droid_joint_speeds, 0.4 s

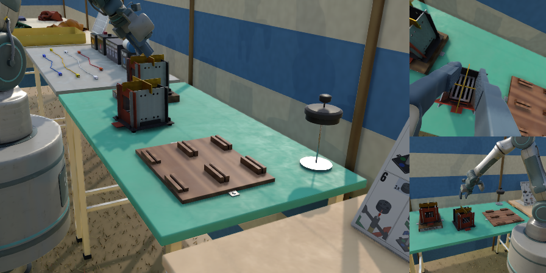R joints -53 20 115 117 -26 90, 465 413 1111, 60 15 -78, 27 -96 2, 32. Torso joints 253. Camera 194 -995 1369, 30 88 -37, 95 -32 3

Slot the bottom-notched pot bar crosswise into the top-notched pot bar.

[0.00, -0.02, 0.01, 0.02, -0.01, -0.02, 0.64, 0.000]
